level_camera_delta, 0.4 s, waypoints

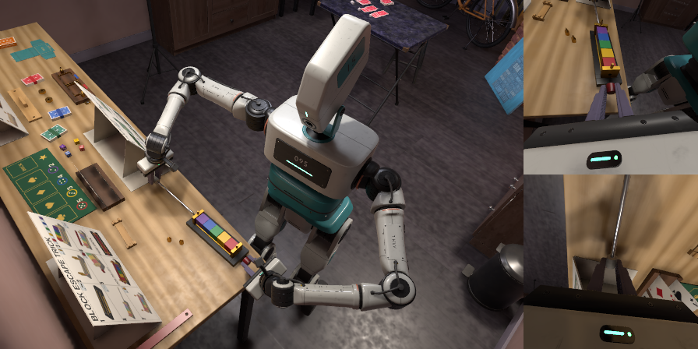R -331 1145 926, -20 96 18, -66 1 -75, 23. L 49 1124 570, -34 66 67, 69 -31 66, 21. Base. Camera 1192, 6 76 65, 100 -8 0

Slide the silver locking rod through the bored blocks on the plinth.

R503505503500500500477 L491521523513491485479 B500500500
